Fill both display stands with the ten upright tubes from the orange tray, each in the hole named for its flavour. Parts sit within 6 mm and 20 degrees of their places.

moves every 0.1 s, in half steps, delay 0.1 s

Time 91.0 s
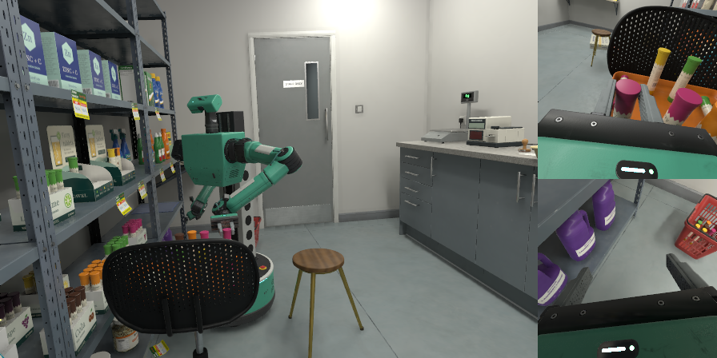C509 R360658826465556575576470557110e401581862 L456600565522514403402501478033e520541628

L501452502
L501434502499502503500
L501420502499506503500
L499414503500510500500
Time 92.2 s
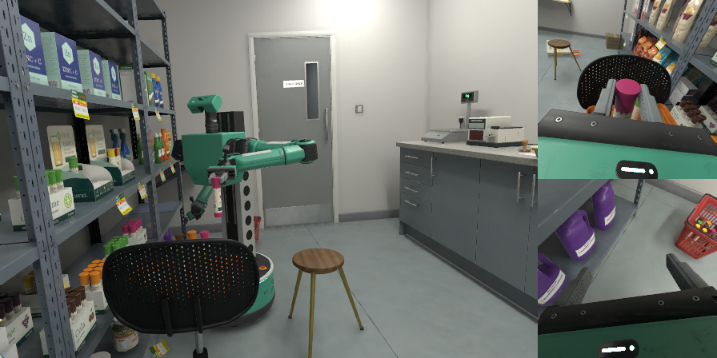C509 R360658826465556575576470557110e401581862 L444546567485514402401500515033e540534646

L404430524498532501500e474472474
L400436525498530501500e464468467
L396444527500526500500
L394448528500524500500
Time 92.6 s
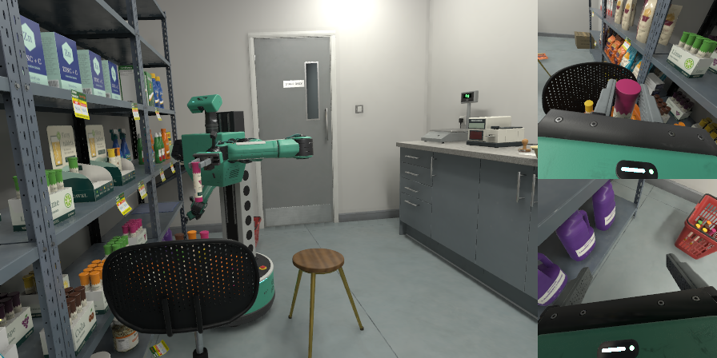C509 R360658826465556575576470557110e401581862 L423533572465514407407500536033e533527639

L393454528500520500500
L393456528500516500500
L391460529500514500500e419452454
L391462531498510501500
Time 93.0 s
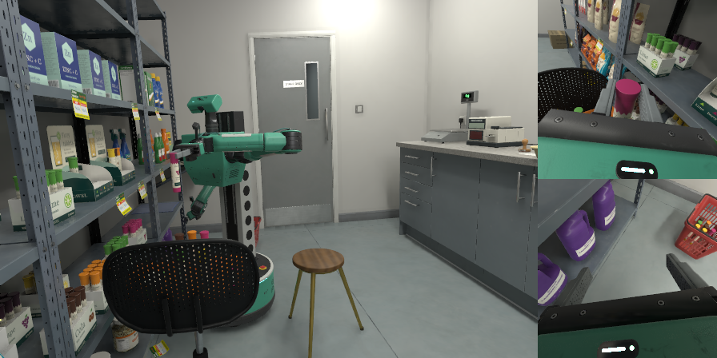C509 R360658826465556575576470557110e401581862 L401525577453514413412500547033e518519629

L390464532498508501500
L390468532500508500500
L390472534500508500500
L395474534500506500500e401460477
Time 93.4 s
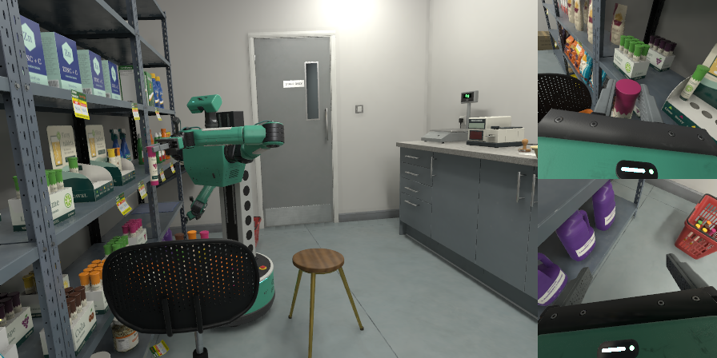C509 R360658826465556575576470557110e401581862 L378518583448514415415500552033e498510621

L405480532498506501500
L421484529498506501500
R501500502 L447492523500506500500
L470494515
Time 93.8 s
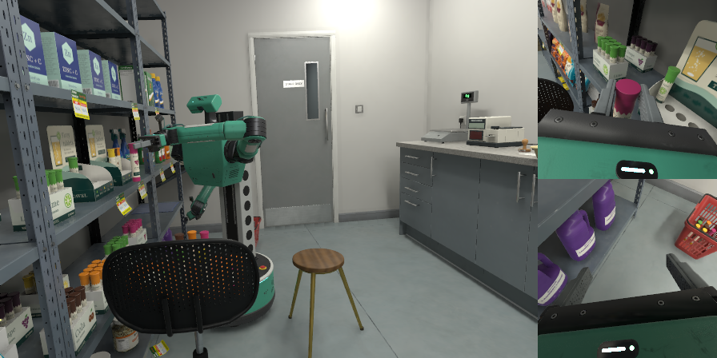C509 R360658826465556575576470557110e401581862 L361516588445514418417500555033e482505619

L488496507500502500500
hold
hold
hold
hold
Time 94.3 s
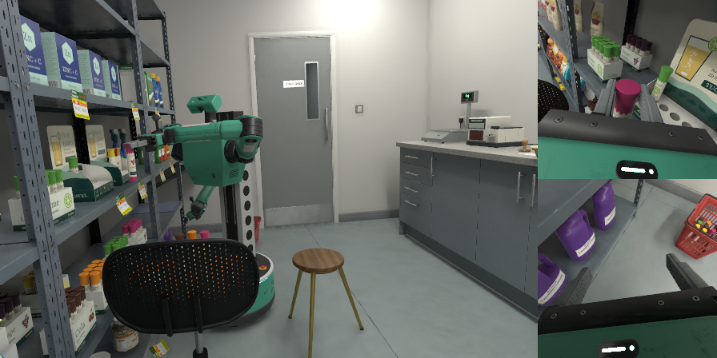C509 R360658826465556575576470557110e401581862 L360516589444514418417500556033e481505618

L492498501
L480498500
L464498498
L447498494
L431498492
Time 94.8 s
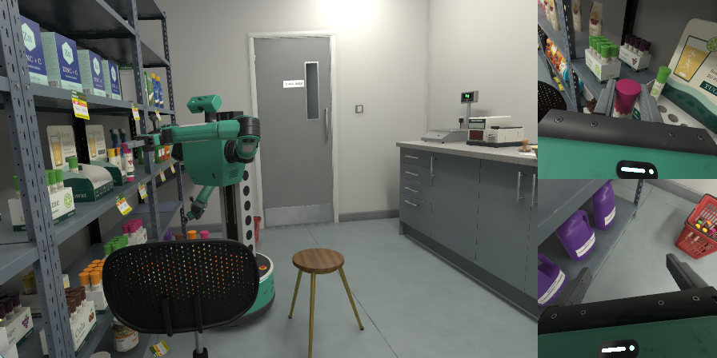C509 R360658826465556575576470557110e401581862 L354516588444514418417500556033e474505618

L420500491e422490501
L415498490
L415498490
L415498490
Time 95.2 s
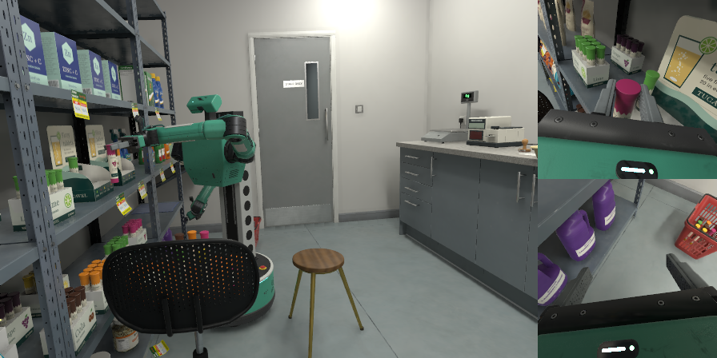C509 R360658826465556575576470557110e401581862 L337516585445514418417500556033e457503618

L417498490
L423496492
L432496494498500501500
L443496494
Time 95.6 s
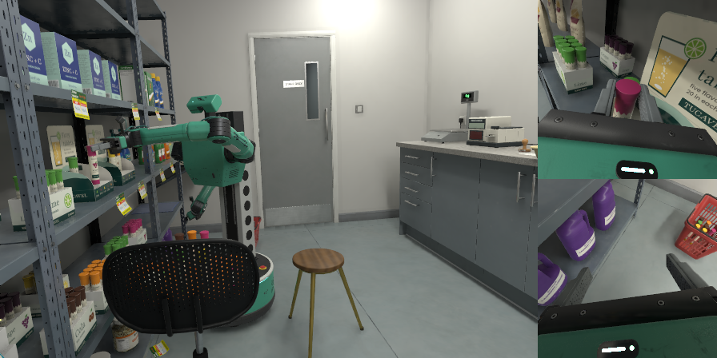C509 R360658826465556575576470557110e401581862 L320516583445514418417500556033e441505620

L452498494
L466500497
L478502500
L492500501
